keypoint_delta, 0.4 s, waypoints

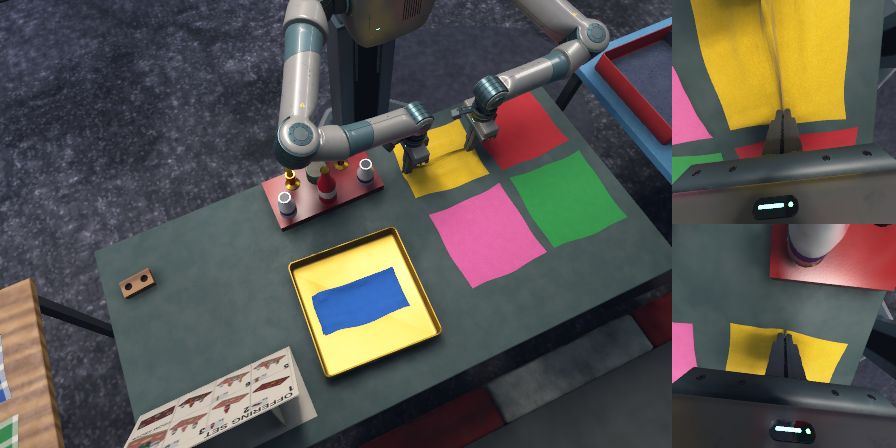R 168 1261 734, 0 100 0, -36 0 93, 2. L 370 1261 812, 0 100 0, -36 0 93, 2. Base. Camera 1274, -4 92 40, 100 4 0

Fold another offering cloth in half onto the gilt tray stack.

R502483494501501497498500505 L502483495499499505503499496 B500500500
